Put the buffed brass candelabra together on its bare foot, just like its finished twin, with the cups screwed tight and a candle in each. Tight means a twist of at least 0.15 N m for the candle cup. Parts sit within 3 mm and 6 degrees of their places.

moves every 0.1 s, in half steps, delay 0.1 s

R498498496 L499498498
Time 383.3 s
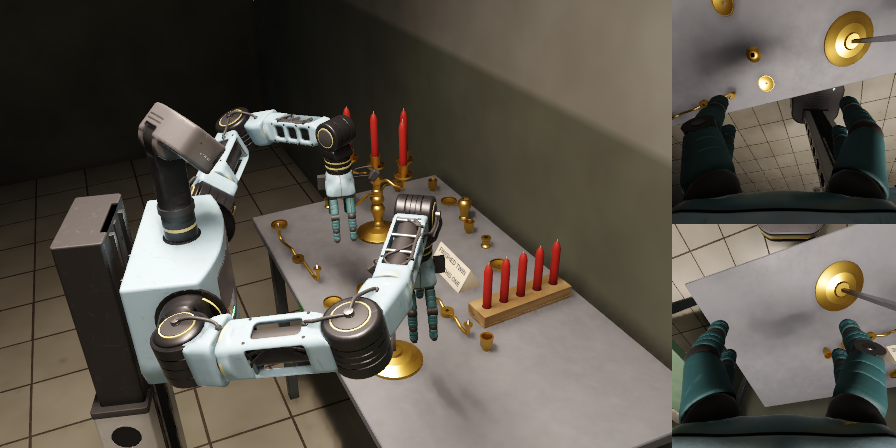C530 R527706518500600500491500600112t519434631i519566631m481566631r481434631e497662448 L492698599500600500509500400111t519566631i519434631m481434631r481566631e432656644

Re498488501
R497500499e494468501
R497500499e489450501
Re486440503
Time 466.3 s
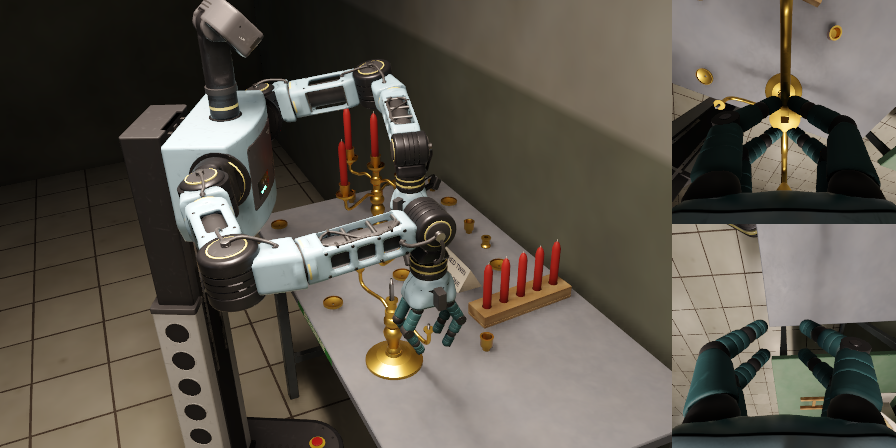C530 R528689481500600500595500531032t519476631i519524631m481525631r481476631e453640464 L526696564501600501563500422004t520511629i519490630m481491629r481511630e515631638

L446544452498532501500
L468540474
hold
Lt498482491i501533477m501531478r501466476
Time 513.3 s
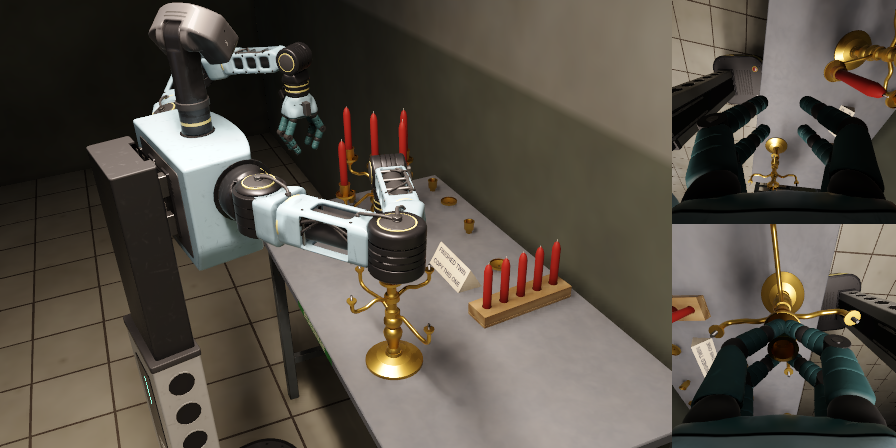C530 R517702556499600500409500459000t520495630i519506630m481507630r481492630e515643480 L469672656500600500586500552032t518524631i519476631m481476631r481524631e401629688

R500512500
R497514499
R497514499
R497510499
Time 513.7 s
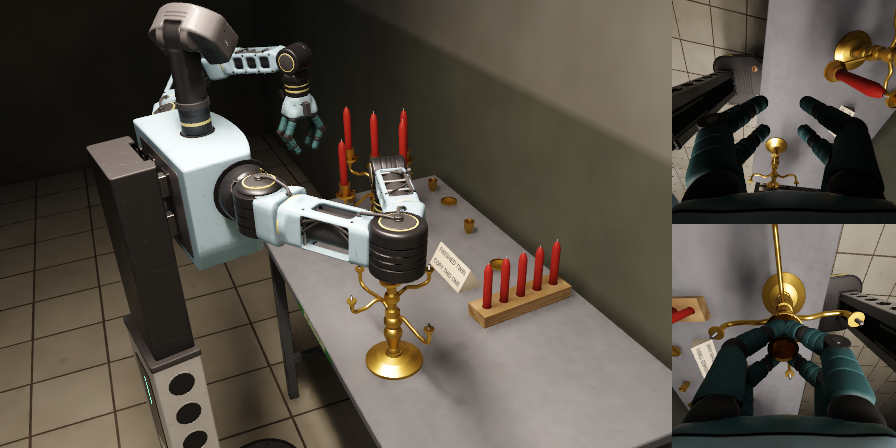C530 R517704557500600500409500459000t520495630i519506630m481507630r481492630e515644480 L469672656500600500586500552032t518524631i519476631m481476631r481524631e401629688

hold
hold
hold
R498500501499520498500
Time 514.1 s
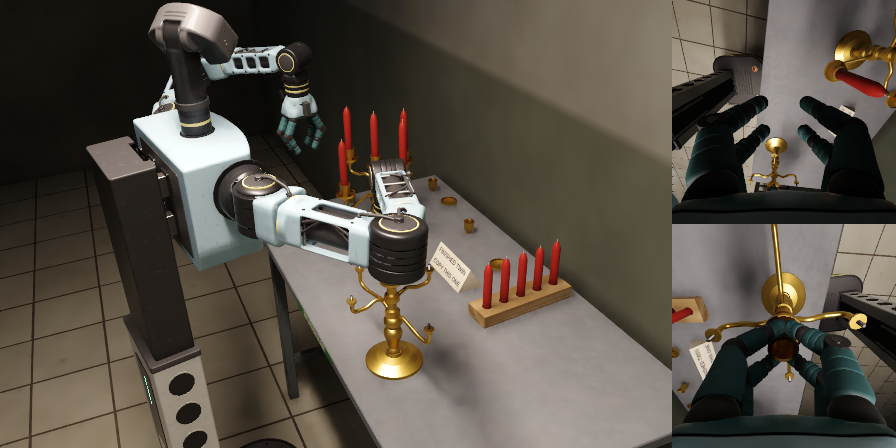C530 R517705556500600500409500459000t520495630i519507630m481506630r481492630e515644480 L469672656500600500586500552032t518524631i519476631m481476631r481524631e401629688

R498500501499542498500
R498500501500580500500
R501500502500608500500e504494503
R501500502500630500500
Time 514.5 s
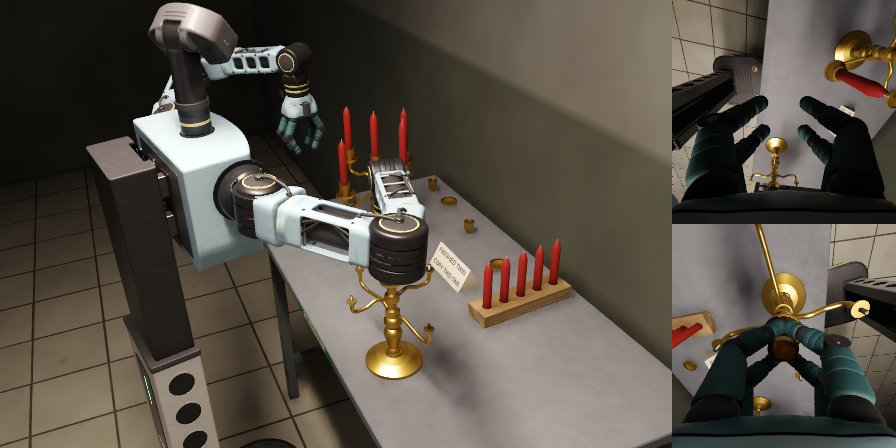C530 R517705556500600500401500490000t520495630i519507630m481506630r481493630e515644480 L469672656500600500586500552032t518524631i519476631m481476631r481524631e401629688

R501500502500640500500
R501500502500646500500m500483491
R504500503500648500500
R504500503500648500500
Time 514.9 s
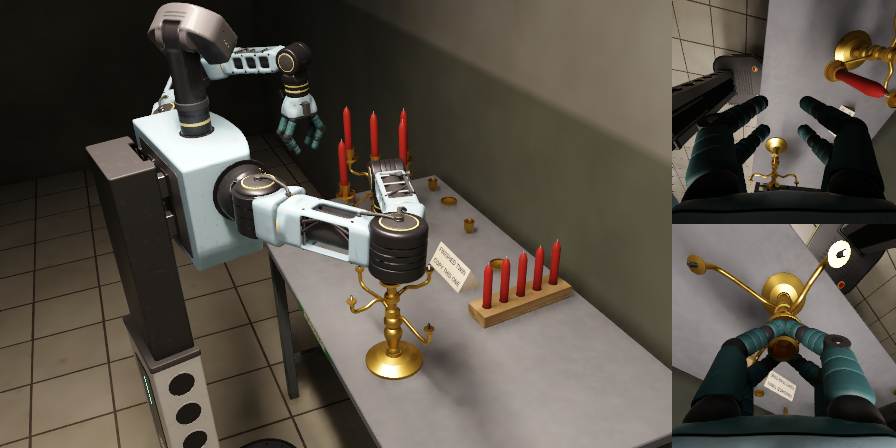C530 R517705557500600500420500560000t520495630i519507630m481506630r481493630e516644480 L469672656500600500586500552032t518524631i519476631m481476631r481524631e401629688

R504500503500646500500
R504500500500646500500e501498502
R504500500500646500500
R504500500500648500500
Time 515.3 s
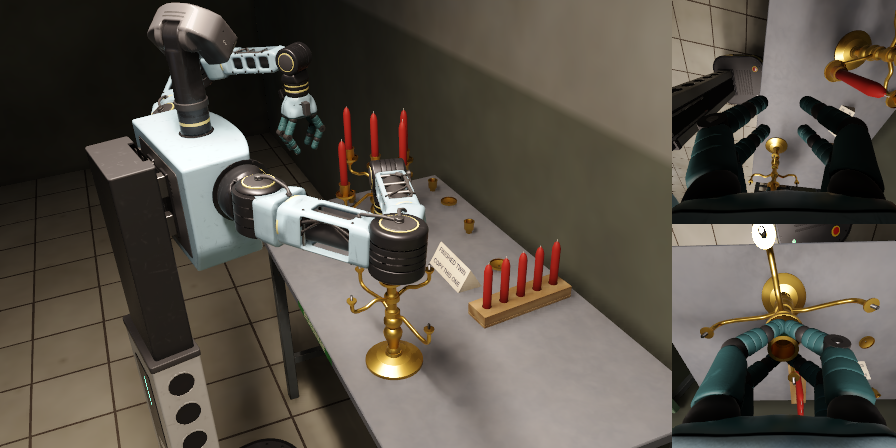C530 R517705557500600500485500599000t520495630i519506630m481506630r481493630e516644481 L469672656500600500586500552032t518524631i519476631m481476631r481524631e401629688

R504500500502648499500
R505500497502648499500i500483491
R505500497502646499500
R504500495500646500500e499498498
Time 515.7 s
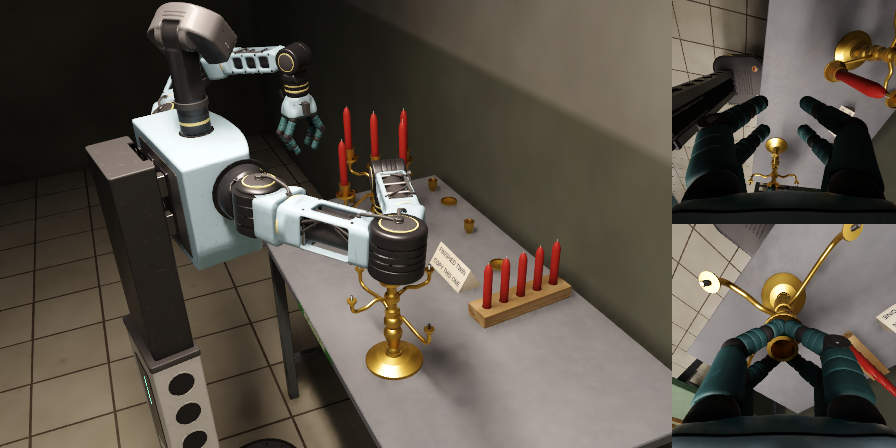C530 R517705557500600500558500581000t520495630i519506630m481506630r481493630e515645480 L469672656500600500586500552032t518524631i519476631m481476631r481524631e401629688

R503500496500648500500
R503500496500648500500
R502500495500648500500
R502500495500646500500
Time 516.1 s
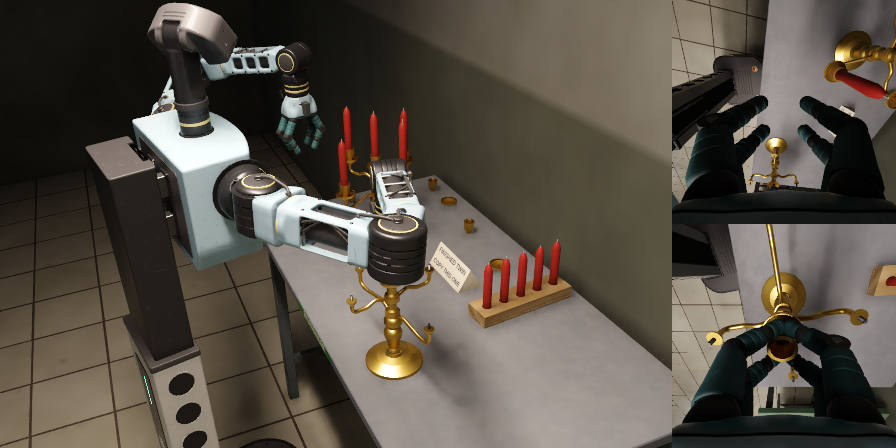C530 R517705556500600500599500517000t520495630i519506630m481506630r481492630e515645480 L469672656500600500586500552032t518524631i519476631m481476631r481524631e401629688

R500500496500646500500
R500500496499648498500e500496496
R500498496499648498500t499511494
R498498496499648498500
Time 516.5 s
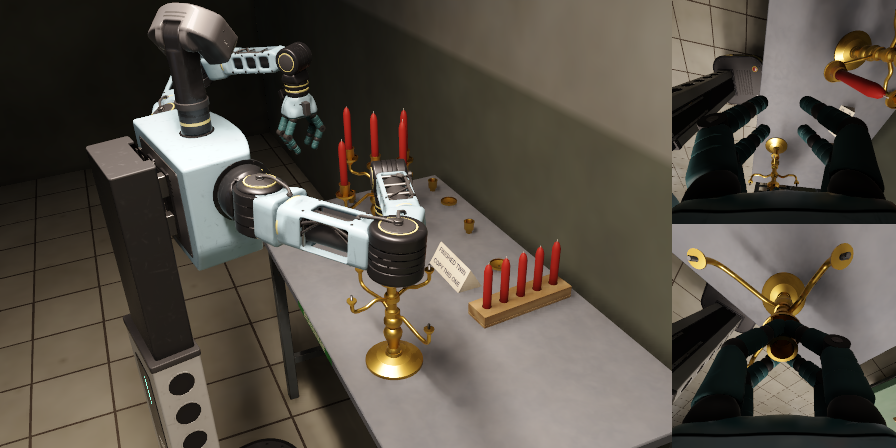C530 R517705556500600500583500444000t520495630i519506630m481506630r481492630e515645480 L469672656500600500586500552032t518524631i519476631m481476631r481524631e401629688

R498500496500640500500
R498500496502604499500
R499498498502562499500
hold
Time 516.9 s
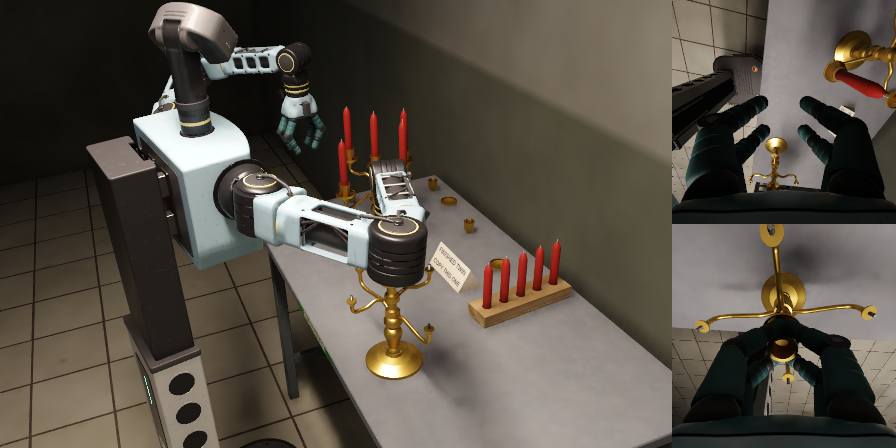C530 R517705556500600500535500406000t520495630i519506630m481506630r481492630e515645479 L469672656500600500586500552032t518524631i519476631m481476631r481524631e401629688

hold
hold
hold
R501500497500496500500
R501500497500490500500t499505497i500490495m500491495r500510495
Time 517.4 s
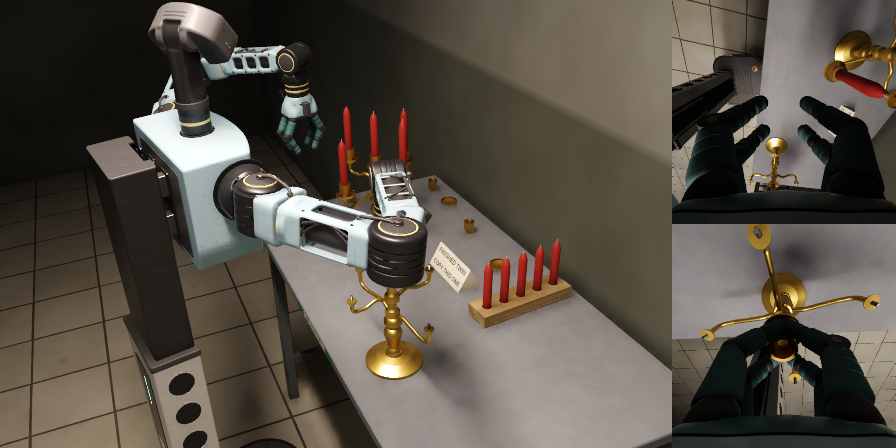C530 R517705556500600500531500405000t520495630i519506630m481506630r481492630e515645479 L469672656500600500586500552032t518524631i519476631m481476631r481524631e401629688

R500500500500472500500t499495500i500502499m500503499r500498499
R500500500500452500500t499488501i500511501m500512501r500490501
R501498502500418500500t499487501i500513501m500513501r500490501
R501498502500388500500t499488501i500513501m500512501r500490501e504494503
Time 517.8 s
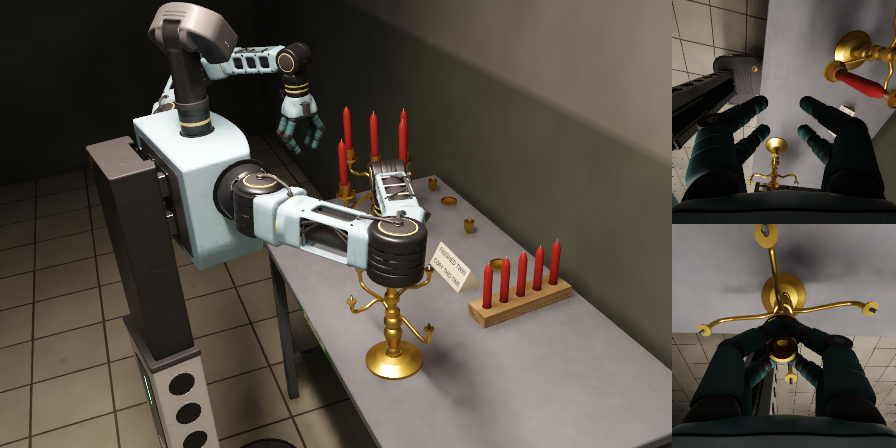C530 R517705556500600500545500411008t519487631i519512630m481512630r481487630e515645480 L469672656500600500586500552032t518524631i519476631m481476631r481524631e401629688

R498498501500364500500t499496501i500505501m500505501
R497500499500354500500i500501500r500499500
R497500499500350500500t500502500m500499500
R497500499500348500500m500499500
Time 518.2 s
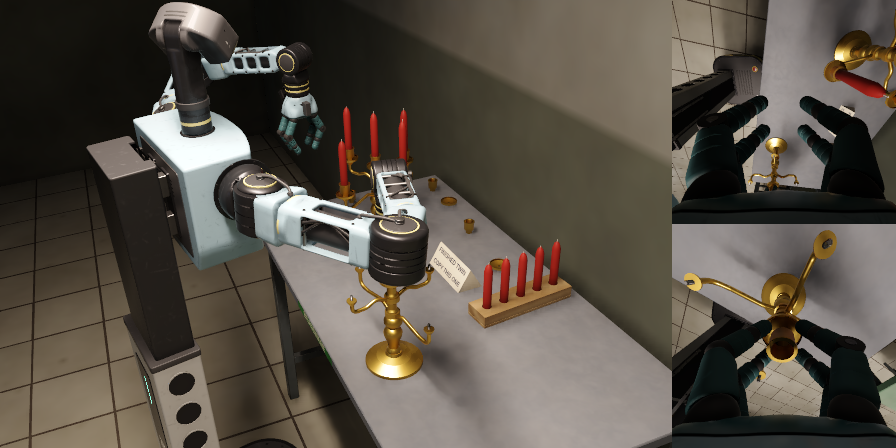C530 R517705556500600500591500459023t518480632i519519631m481520631r481480631e515645480 L469673656500600500586500552032t518524631i519476631m481476631r481524631e401629688

R499498498500348500500
R499498498500348500500e502496504
R499498498500348500500
R497500499500348500500
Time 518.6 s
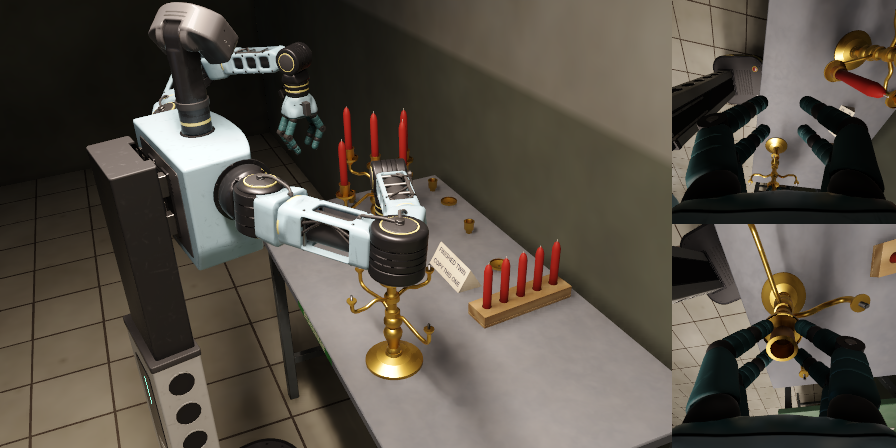C530 R517705556500600500593500537021t519482631i519519631m481519631r481481631e515645480 L469672656500600500586500552032t518524631i519476631m481476631r481524631e401629688

R497500499500350500500
R497500499500350500500
R497500499500348500500e503492501
R499498498500348500500
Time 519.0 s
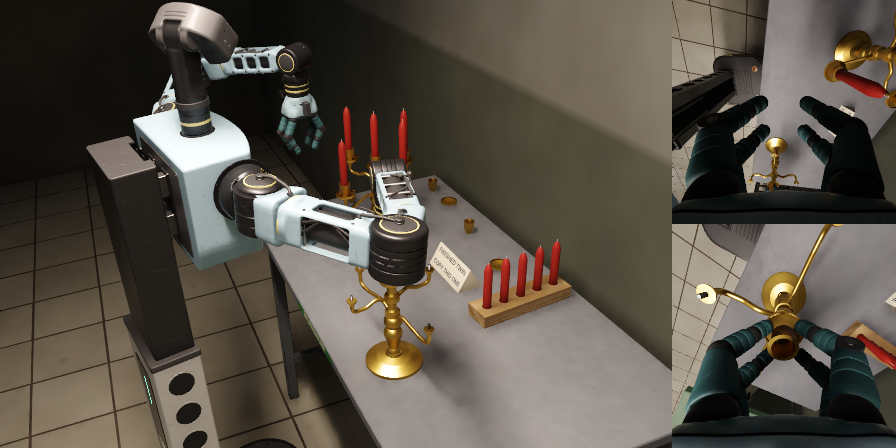C530 R517705556500600500538500592021t519482631i519519631m481519631r481481631e515645480 L469672656500600500586500552032t518524631i519476631m481476631r481524631e401629688

R499498498500348500500
R499498498500348500500
R497500499500348500500
R498500501500348500500
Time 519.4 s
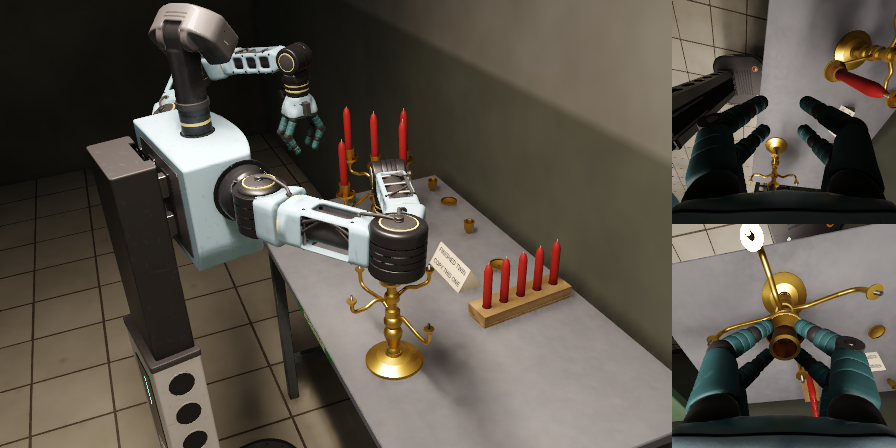C530 R517705556500600500460500592021t519482631i519519631m481519631r481481631e515644480 L469672656500600500586500552032t518524631i519476631m481476631r481524631e401629688

R498500501500350500500
R499500498500348500500e502498504
R499498498500348500500
R499498498500348500500
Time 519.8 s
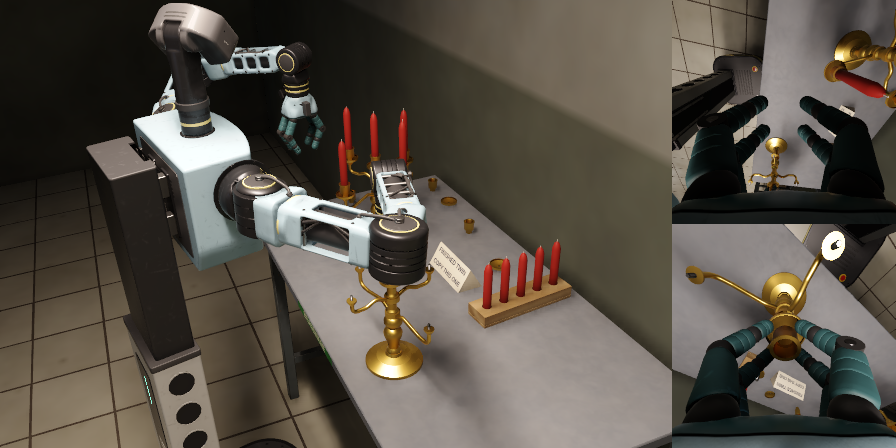C530 R517705556500600500406500535021t519482631i519519631m481519631r481481631e515644480 L469672656500600500586500552032t518524631i519476631m481476631r481524631e401629688

R497498499500348500500
R497500499500350500500e503496501
R497500499502348499500
R497500499502348499500
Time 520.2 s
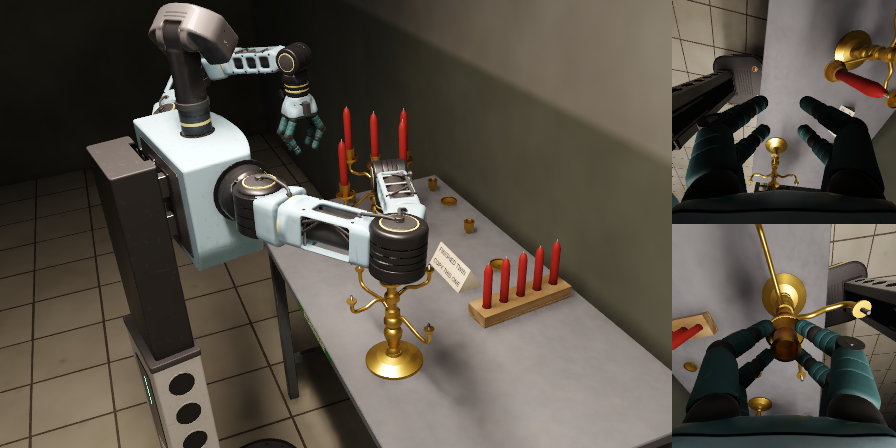C530 R517705556500600500410499457021t519482631i519519631m481519631r481481631e516644480 L469672656500600500586500552032t518524631i519476631m481476631r481524631e401629688

R497498499502348499500
R499498498500356500500
R499498498500394500500
R499500498500436500500
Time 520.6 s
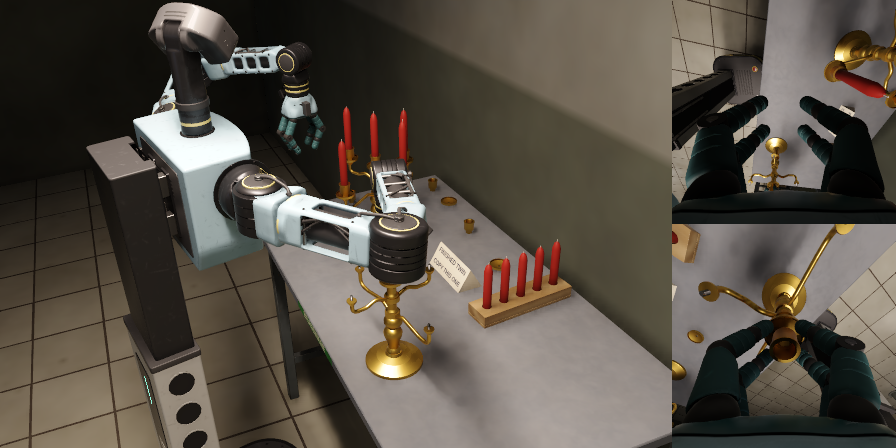C530 R517705556500600500466500406021t519482631i519519631m481519631r481481631e516644480 L469672656500600500586500552032t518524631i519476631m481476631r481524631e401629688

hold
hold
hold
hold
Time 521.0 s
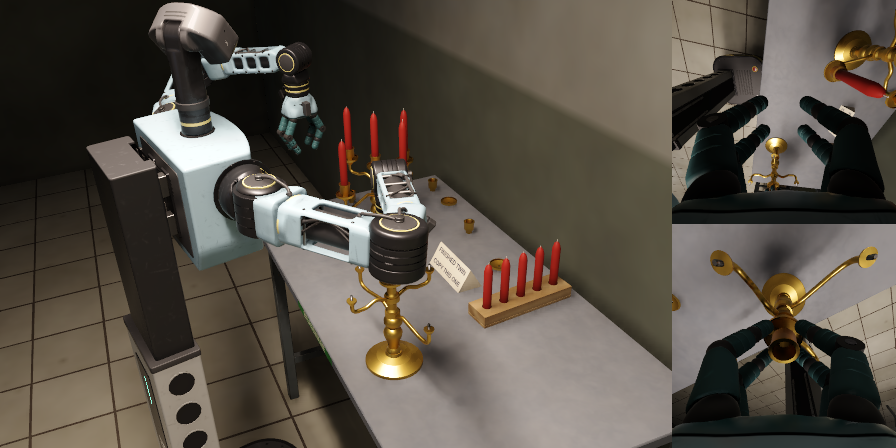C530 R517705556500600500485500401021t519482631i519519631m481519631r481481631e515644480 L469672656500600500586500552032t518524631i519476631m481476631r481524631e401629688

R497498499500502500500t500505500i500495500m500495500r500504500
R497498499500504500500
R497498499500508500500t500505500m500495500r500505500
R497500499501512497500t500506500i500495500m500495500r500505500
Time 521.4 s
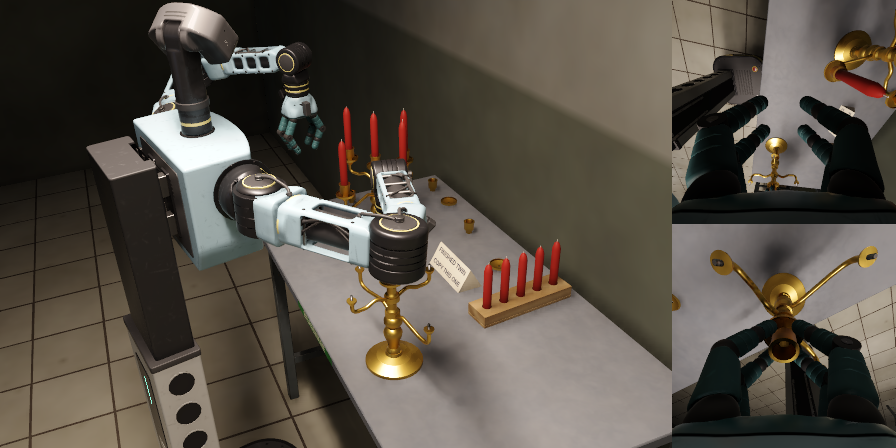C530 R517705556500600500483500401012t519486631i519515631m481514631r481485631e515644480 L469672656500600500586500552032t518524631i519476631m481476631r481524631e401629688

R499500498501516497500t500505500i500495500m500495500r500504500
R499500498500526500500t500506500i500495500m500495500r500502500e503492501
R499498498500562500500t500506500i500495500m500501500r500499500
R500498500500600500500t500500499i500495500
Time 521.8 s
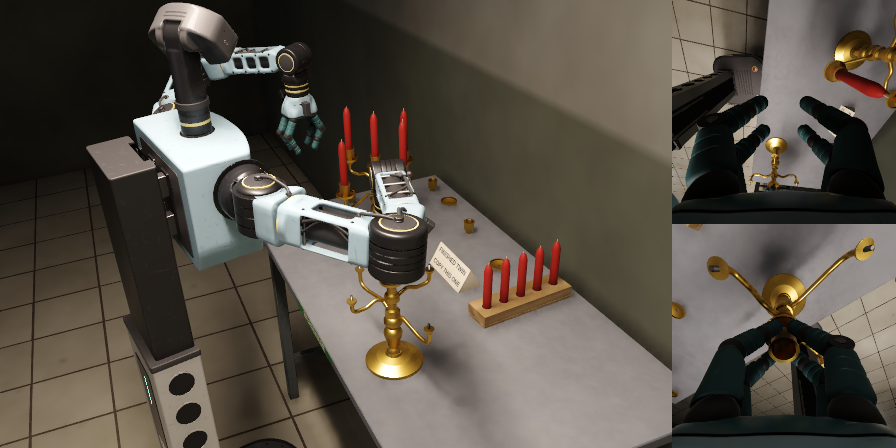C530 R517705556500600500470500405000t519493632i519509631m481512632r481487631e515643480 L469672656500600500586500552032t518524631i519476631m481476631r481524631e401629688

R500500500500630500500t500499499i500495500
R498500501500646500500t500504498i500496498m500492497r500505498
R497500499500652500500t500511496i500491495m500484494r500513495
R497498499500654500500t500515494i500485491m500478490r500519492
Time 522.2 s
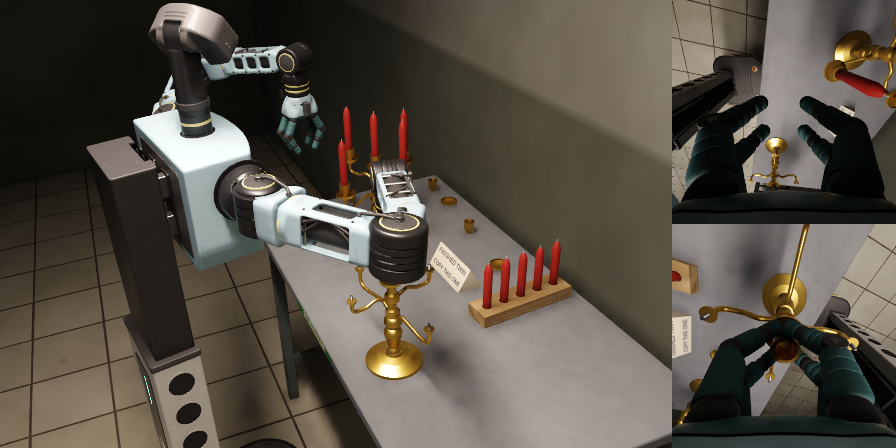C530 R517705556500600500415500447000t519494631i519506631m481512631r481489630e515644480 L469672656500600500586500552032t518524631i519476631m481476631r481524631e401629688

R498498501500654500500i500483491m500478490r500518492e502498499
R500498500500654500500
R500498500500654500500m500482491
R500498500500654500500
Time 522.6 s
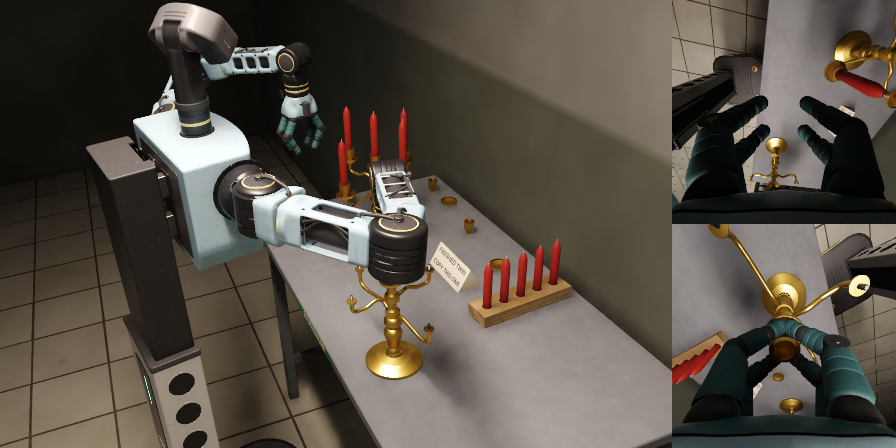C530 R517705556500600500403500525000t519496630i519507631m481509631r481493629e515644480 L469672656500600500586500552032t518524631i519476631m481476631r481524631e401629688

R500498500500654500500
R500498500500654500500r500513493e502498504
R502498499500654500500
R502498499500654500500
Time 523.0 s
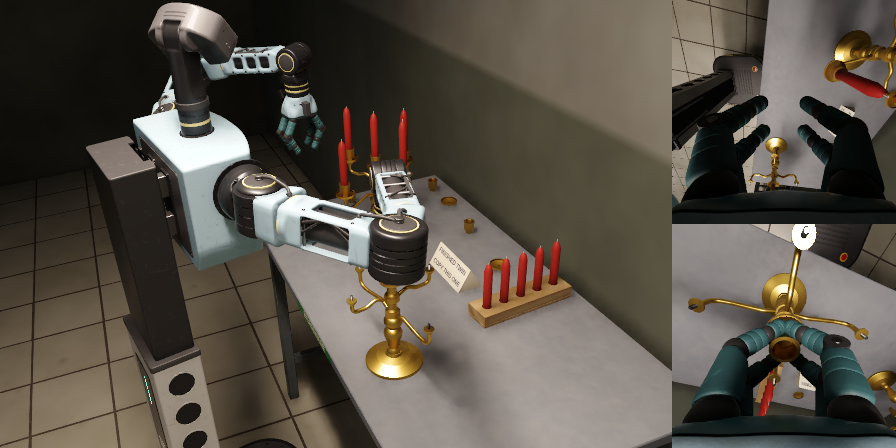C530 R517705556500600500452500588000t519496630i519507631m481508630r481493629e516644480 L469672656500600500586500552032t518524631i519476631m481476631r481524631e401629688

R502498499502654499500t499512494i500482490
R502498499502654499500
R502496499502656499500m500483491e499498498
R502496499500656500500
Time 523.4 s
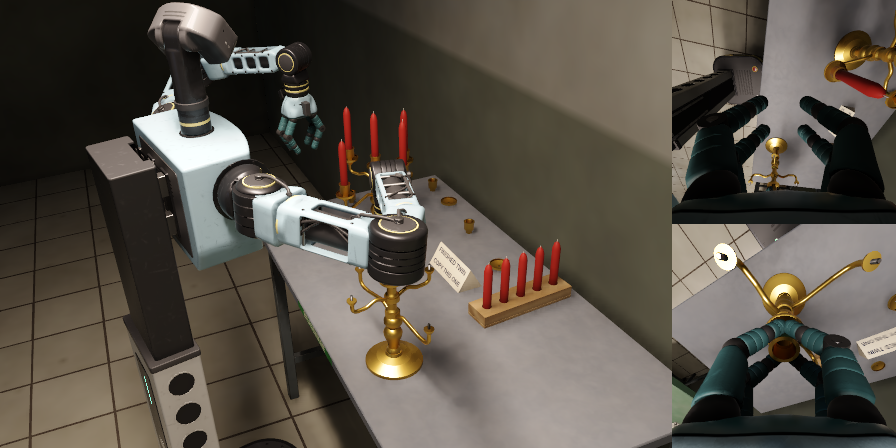C530 R517706556500600500530500595000t519496630i519507630m481508630r481493629e515645480 L469672656500600500586500552032t518524631i519476631m481476631r481524631e401629688

R502496499500656500500
R502498499500654500500
R502498499500654500500
R502496499499654498500e503496501
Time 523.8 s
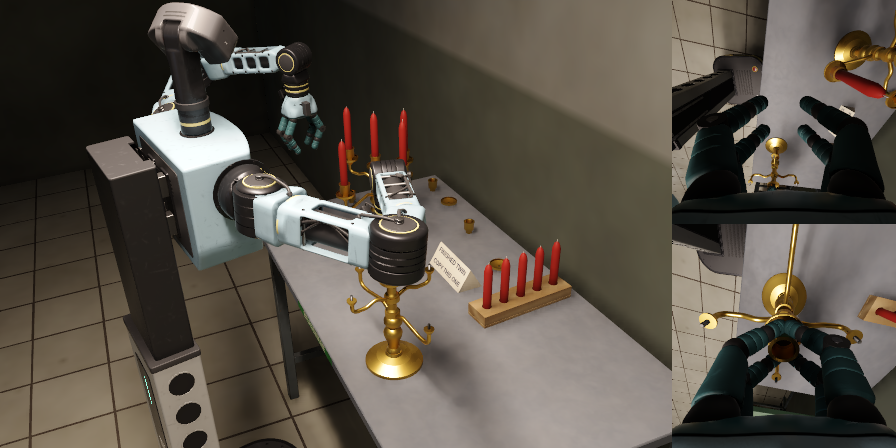C530 R517706556500600500590500543000t519496630i519507630m481507630r481493629e515645480 L469672656500600500586500552032t518524631i519476631m481476631r481524631e401629688

R502496499499654498500r500514493
R502496499499654498500
R502496499500654500500
R502496499502654499500
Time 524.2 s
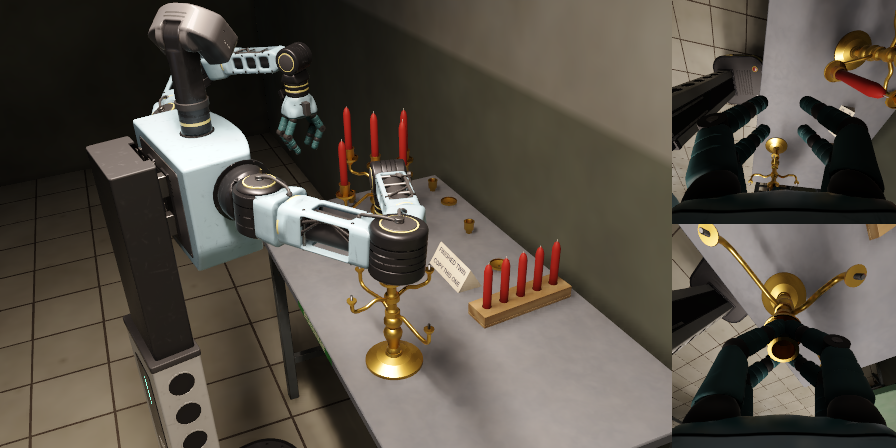C530 R517706556500600500593500465000t519496630i519506630m481507630r481493629e516645480 L469672656500600500586500552032t518524631i519476631m481476631r481524631e401629688

R502496499502654499500
R502496499499648498500e502496499
R502496499500610500500
R502496499500566500500
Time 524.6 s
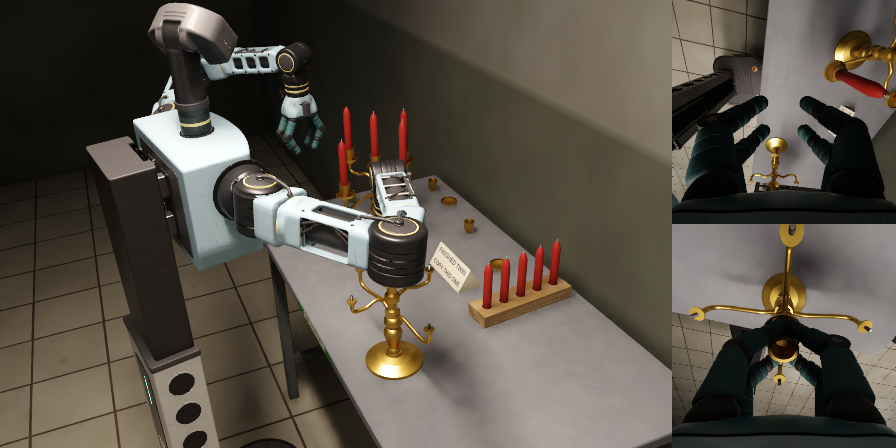C530 R517706556500600500543500410000t519496630i519507630m481507630r481493629e515645480 L469672656500600500586500552032t518524631i519476631m481476631r481524631e401629688

hold
hold
hold
hold
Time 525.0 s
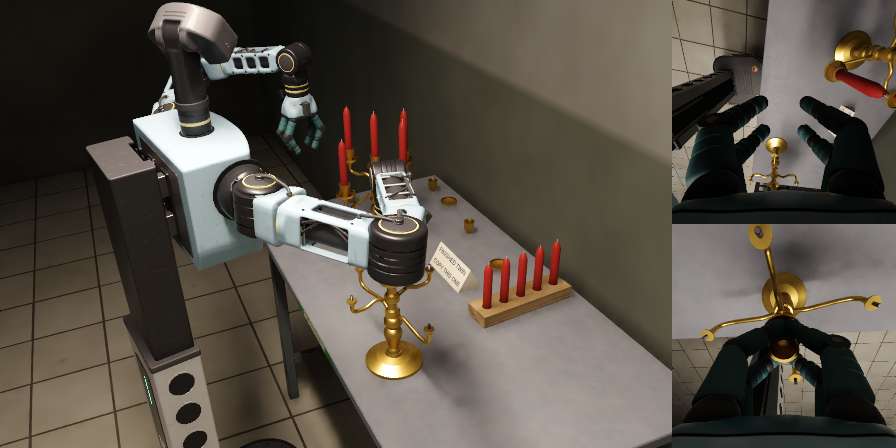C530 R517706556500600500531500405000t519496630i519507630m481507630r481493629e515645480 L469672656500600500586500552032t518524631i519476631m481476631r481524631e401629688

R502496499500496500500i500483491r500514493
R502496499500490500500t499506496i500489494m500490494r500508495
R502496499500472500500t499495500i500502499m500502499r500497500
R502496499500452500500t499487501i500511501m500510501r500490502
R500496500500418500500t499487501i500512501m500511501r500490502
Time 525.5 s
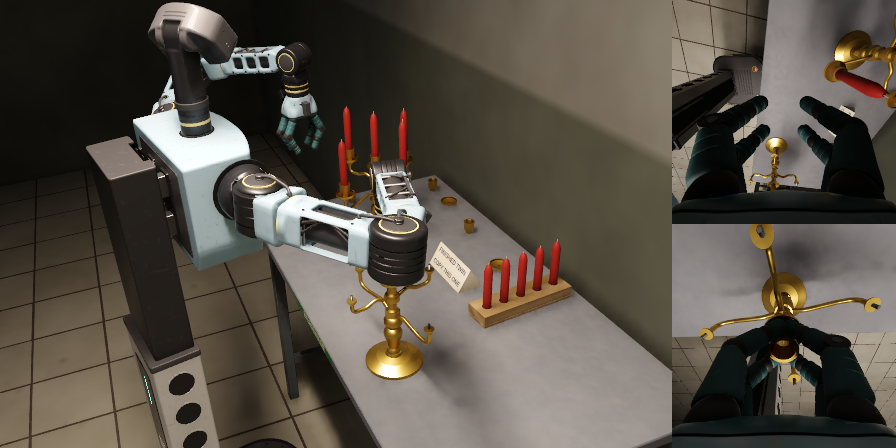C530 R517706556500600500537500407000t519493630i519508630m481509630r481490630e515645480 L469672656500600500586500552032t518524631i519476631m481476631r481524631e401629688

R500498500500386500500t499489501i500511501m500511501r500490502
R498500501500364500500t500496500i500505500m500505500
R497500499502352499500i500501500m500501500r500498500
R497498499502350499500r500501500e501494502
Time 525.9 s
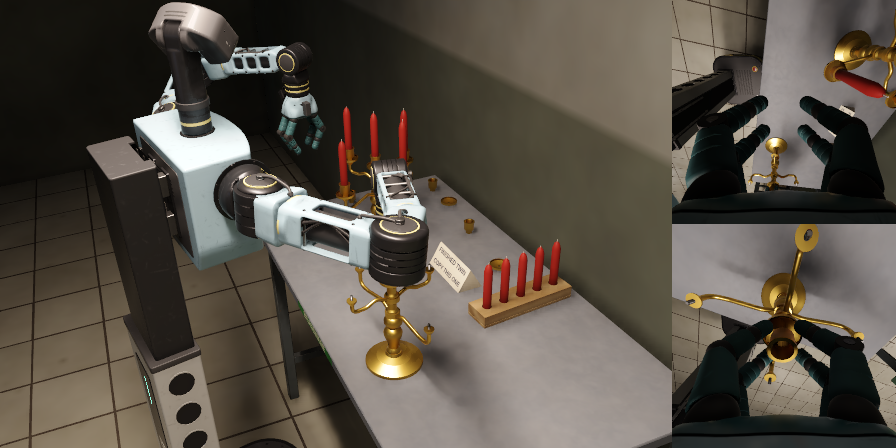C530 R518705557500600500582500442022t518481631i519519631m481520631r481480632e515645480 L469673656500600500586500552032t518524631i519476631m481476631r481524631e401629688

R496498497500348500500
R499498498500348500500
R499500498500348500500
R499500498500350500500
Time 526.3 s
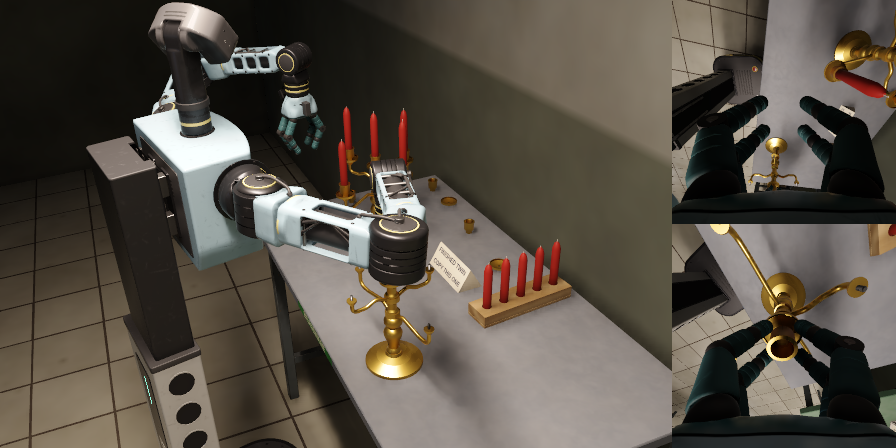C530 R517705556500600500598500518021t519481631i519518631m481519631r481481632e515645480 L469672656500600500586500552032t518524631i519476631m481476631r481524631e401629688

R497500499500350500500
R497498499500348500500e502496499
R497498499500348500500
R497498499500348500500
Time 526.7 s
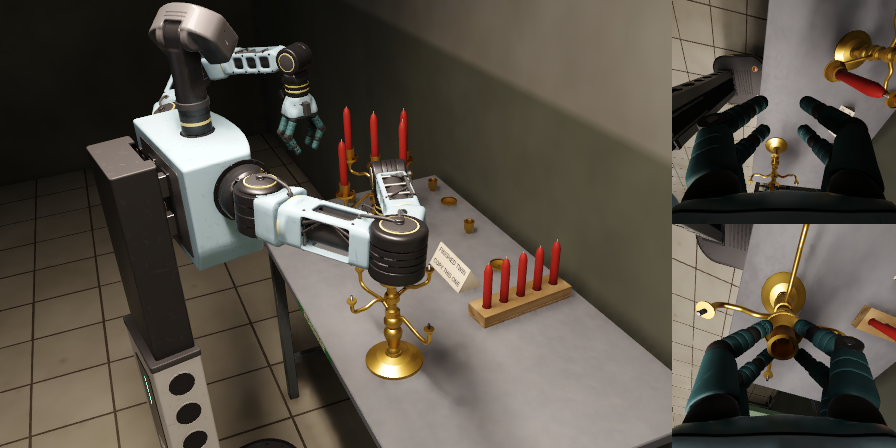C530 R517705556500600500556500583021t519481631i519518631m481519631r481481632e515644480 L469673656500600500586500552032t518524631i519476631m481476631r481524631e401629688

R499500498500348500500
R499500498500348500500
R499500498500348500500e502496504
R497498499500348500500
